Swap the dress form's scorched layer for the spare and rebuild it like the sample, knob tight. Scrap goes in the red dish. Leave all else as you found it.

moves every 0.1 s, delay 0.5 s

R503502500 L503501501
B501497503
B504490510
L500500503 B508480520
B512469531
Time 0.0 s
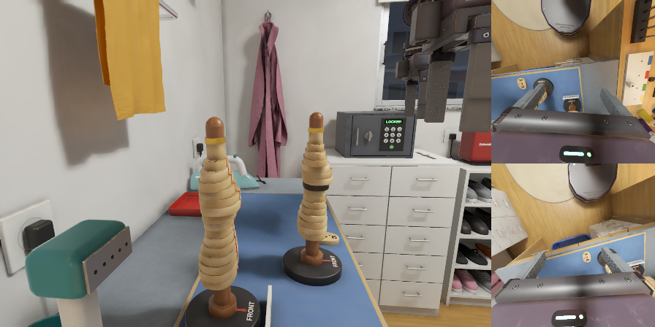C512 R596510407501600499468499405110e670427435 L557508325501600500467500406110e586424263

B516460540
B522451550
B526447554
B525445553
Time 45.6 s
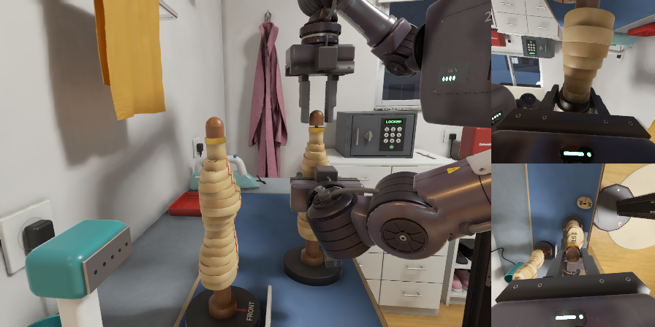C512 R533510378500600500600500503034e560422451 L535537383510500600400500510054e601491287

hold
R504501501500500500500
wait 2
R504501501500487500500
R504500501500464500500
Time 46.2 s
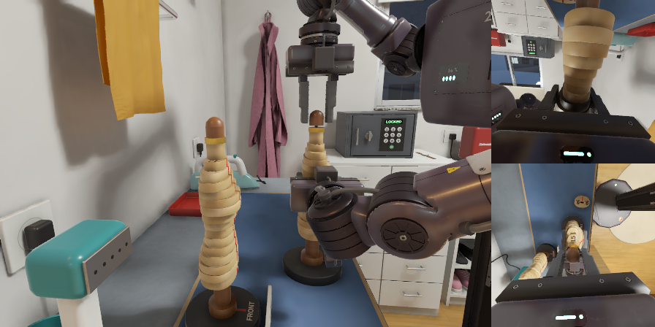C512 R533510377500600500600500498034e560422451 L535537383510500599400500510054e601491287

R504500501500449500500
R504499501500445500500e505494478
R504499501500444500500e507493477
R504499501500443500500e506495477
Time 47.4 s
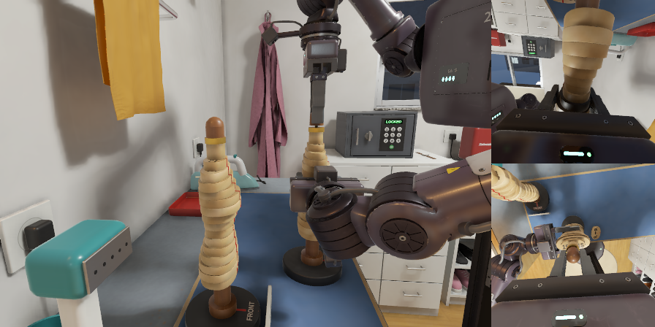C512 R533510377500600500503500600025e570412448 L535537383510499599401500510054e601491287

R503501501500457499500e489511480
R503502501500480499500
hold
hold
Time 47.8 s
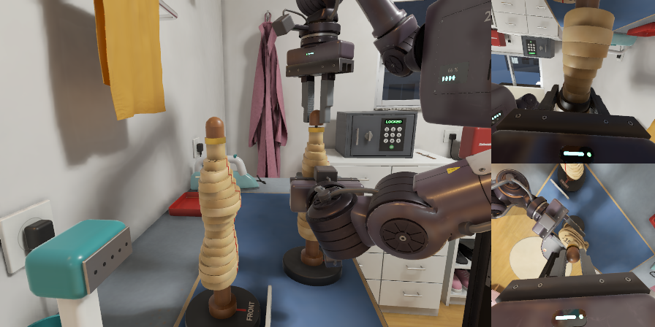C512 R532509377500600500426500567025e573410447 L535537383510499599401500510054e601491287

hold
hold
hold
R503499501
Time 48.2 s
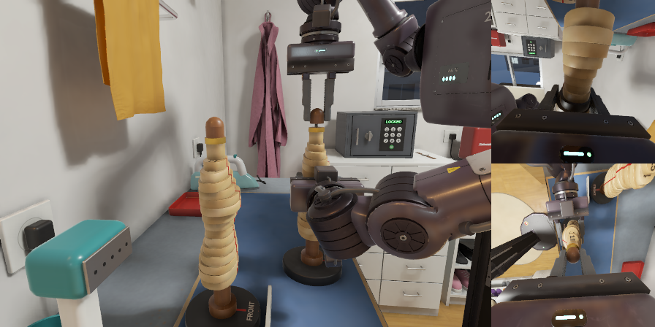C512 R533509377500600500401500512025e573410447 L535537383510500600400500510054e601491287

R502496502
R500493506e488511487
R497493513e485513493
R491501523e481515498
R486511532e476521503
R483524535e467531505
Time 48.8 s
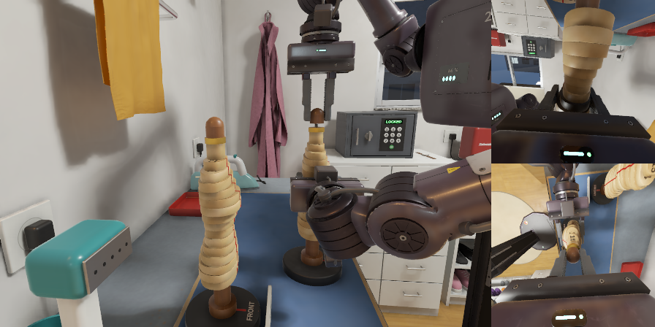C512 R533509377500600500401500512025e573410447 L535537383510499599401500510054e601491287

R483536533e462540504
R484544528e461546501
R486548524e463549497
R488550519e467549493 L502500500
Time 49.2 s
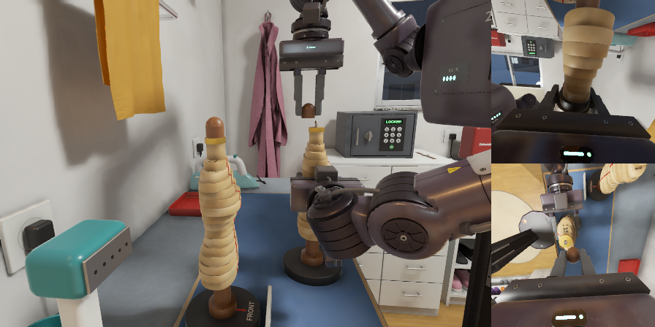C512 R529507384500600500401500512025e572411452 L535537383510500600400500510054e601491287

R489552517e472546488 L502499500
R490553514e476545484 L502496501
R492553512500500500500e478547482 L502491501
R494553510e481544478 L502484500
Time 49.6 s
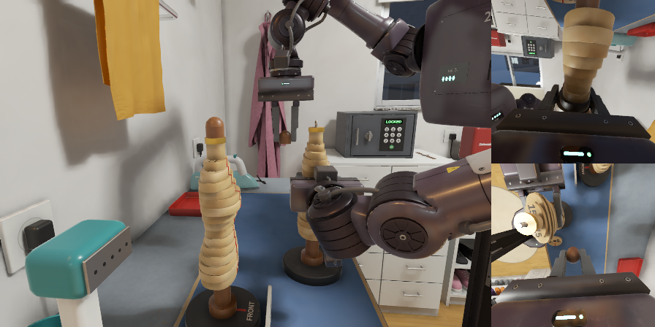C512 R520523397500600500401500512025e560423462 L535537383510500600400500510054e601491287

R495553508e483546476 L502478500
R495551506e485547472 L503475501
R497548504500500500500 L502473501
R500539502e491537472 L502472500
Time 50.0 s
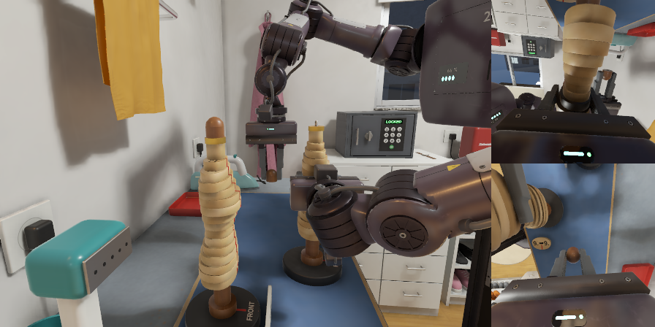C512 R513546403500600500401500512025e551441466 L535536383510500600400500510054e602490287

R503529501e494535475 L502471500
R506522501e494528475 L503473501
R507516501500499499500e495522474 L502474501
R508511500 L502477501
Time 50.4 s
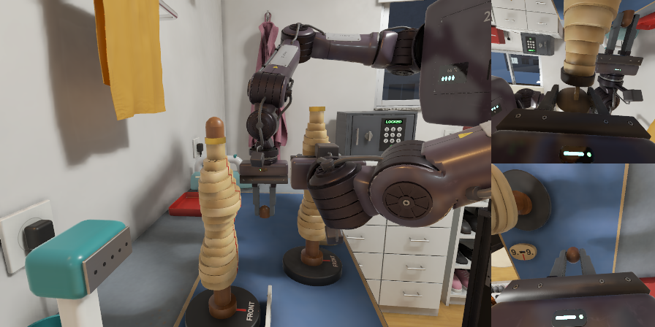C512 R510570406501600500401501512025e546457465 L535527383510500600400500510054e603486284

R509508500 L502481499
R508505500 L502485494
L502489488
L503493478
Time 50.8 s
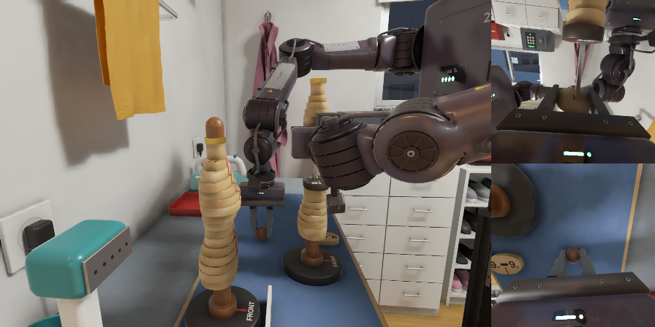C512 R508581406500600500401500512025e545467462 L535514383510500599401500510054e606482281

L503497469
L503500464
L503500463
L503500462
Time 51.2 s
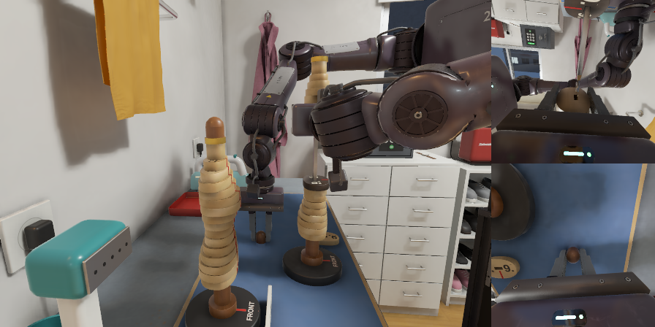C512 R507584406500600500401500512025e545469461 L535506382510500599401500510054e608479279

R510501501 L503501463
L504500465
L504499468
L504500477
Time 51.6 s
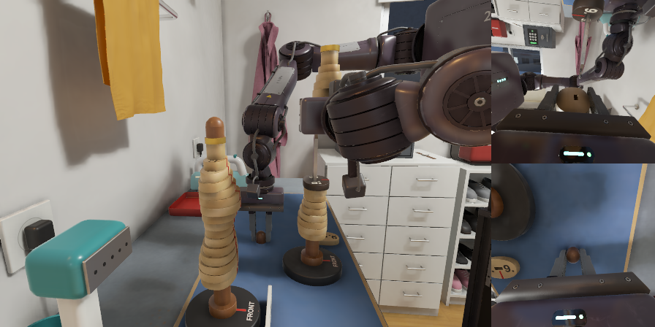C512 R508584406500600500401500512025e545469461 L536505368510500600400500510054e614477275

L505500487
L504500495
hold
hold
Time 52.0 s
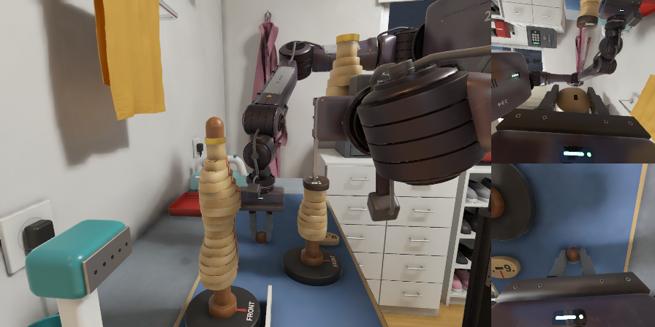C512 R508584406500600500401500512025e545469461 L537505351510500600400500510054e620475272

hold
hold
hold
L503500503
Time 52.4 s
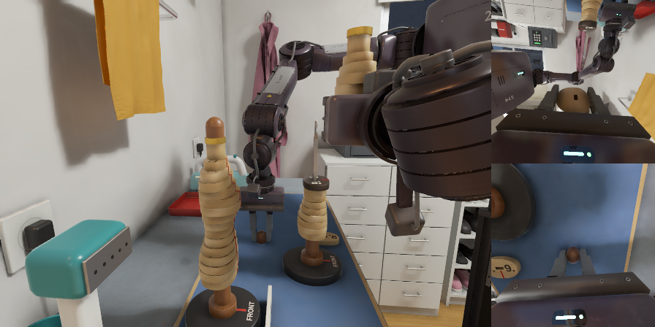C512 R508584406500600500401500512025e545469461 L537505345510500600400500510054e623475271

hold
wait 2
R509502501500498499540
R509502501500498499540
R509502501501499499540
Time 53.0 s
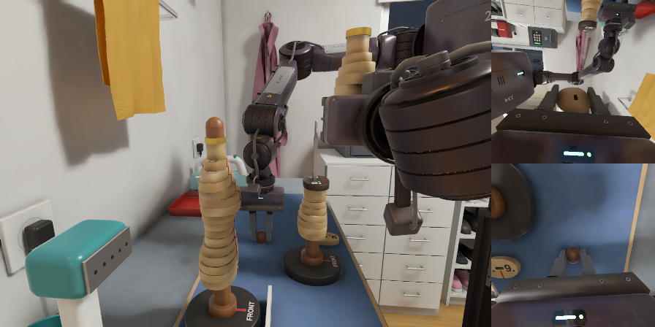C512 R508584406500600500401500512025e545469461 L537505345510500600400500510054e623475271

R509502501501499499539
hold
R510502501
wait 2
R509499501
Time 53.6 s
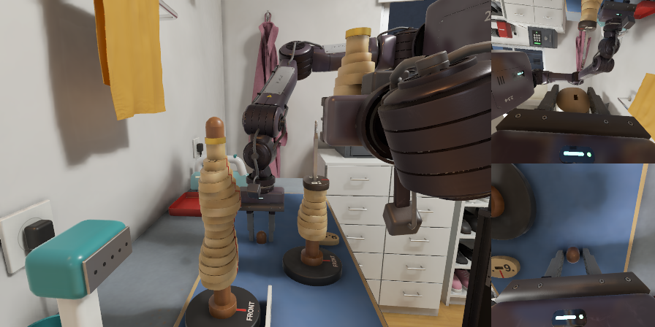C512 R508584406500600500401500512044e545469461 L537505346510500600400500510054e623475271

R509495501
R509488500499499499500
R510480499498499499500
R513473498494499500500
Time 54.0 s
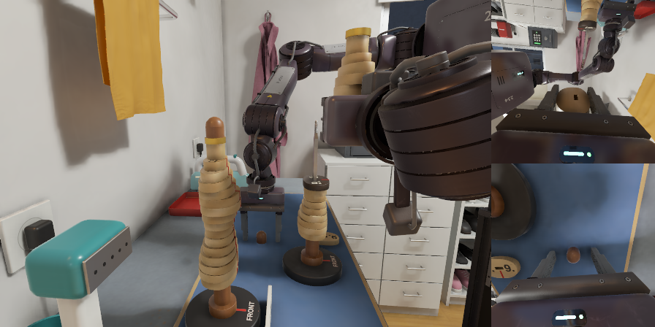C512 R508584406500600500401500512069e545469461 L537505345510500600400500510054e623475271

R516467494489500501500
R523464492485500502500
R529461490483499502500
R529460489481499503500
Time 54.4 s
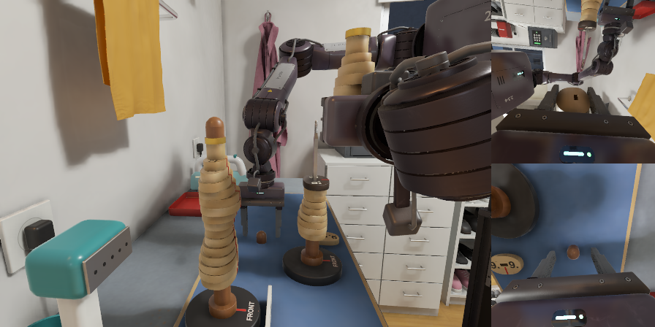C512 R508579406500600499401500512069e545467463 L537505345510500600400500510054e623475271

R527459488481500503500
R527460486482500502500
R526460482481499502500
R523463477481499502500
